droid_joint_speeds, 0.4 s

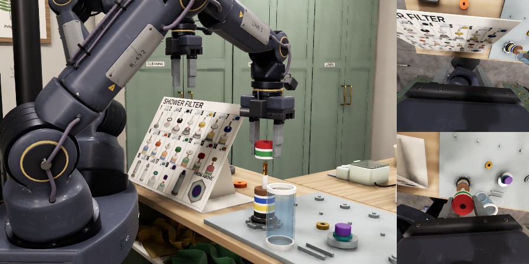R joints -27 47 18 78 -29 73 3, 460 67 183, 0 0 -100, 77 -64 -1, 44. L joints -19 -18 -11 108 -23 93 44, 270 300 323, 0 0 -100, 58 -81 0, 62. Torso joints 592. Base. Camera 324 -890 365, -1 99 -15, 100 1 0

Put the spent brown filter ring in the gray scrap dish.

[0.18, -0.03, -0.03, -0.07, -0.01, 0.04, -0.23, 0.69, -0.04, 0.25, 0.09, 0.04, 0.07, -0.23, 0.21, 0.43, 0.000, 0.000, 0.000, 0.000]
